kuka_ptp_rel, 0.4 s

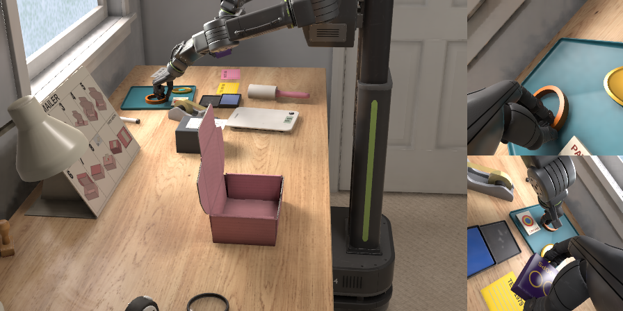R joints 73 57 -83 128 60 -73 49, 429 -151 907, -19 -9 -98, 89 41 -21, 49, tips 13 9 104, 20 70 105, 5 70 105, -8 36 47, -18 35 43. L joints 74 5 -109 61 44 -49 78, 623 -25 766, 2 0 -100, -100 9 -2, 0, tips 11 -29 105, 20 -41 105, 5 -42 105, -8 -34 49, -17 -33 44. Torso joints 699. Base. Camera 36 2161 1590, 14 -89 -43, -99 -14 -2

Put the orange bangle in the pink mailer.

R: PTP_REL {A1 -0.10, A2 0.10, A3 -0.05, A4 0.22, A5 -0.22, A6 0.03, A7 0.16}
R: GRIP(33.9)
L: PTP_REL {A1 5.97, A2 2.47, A3 1.37, A4 6.05, A5 7.85, A6 -4.67, A7 -3.55}
L: SET_ring({ring_x 0.0, ring_y -0.8, ring_z -1.2})
L: SET_little({little_x -0.5, little_y -1.1, little_z -1.1})
SET_torso({t1 0.9})
